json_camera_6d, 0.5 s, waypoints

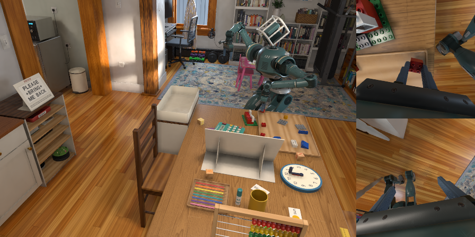R 471 -597 2509, -1 87 49, -34 -47 82, 110. L 693 -78 2139, -1 87 49, 52 -41 75, 31. Base. Camera 1768, 1 -87 -49
{"right": {"position": [0.471, -0.597, 2.509], "rotation": [-0.941, 0.157, -0.301, -0.339, -0.468, 0.816], "gripper": 0.110}, "left": {"position": [0.693, -0.078, 2.139], "rotation": [-0.855, -0.263, 0.447, 0.519, -0.415, 0.748], "gripper": 0.031}, "base": [0.000, 0.000, 0.000]}

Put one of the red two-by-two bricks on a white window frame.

{"right": {"position": [0.471, -0.597, 2.509], "rotation": [-0.941, 0.157, -0.301, -0.339, -0.468, 0.816], "gripper": 0.110}, "left": {"position": [0.646, -0.118, 2.094], "rotation": [-0.930, -0.185, 0.317, 0.367, -0.455, 0.811], "gripper": 0.020}, "base": [0.000, 0.000, 0.000]}
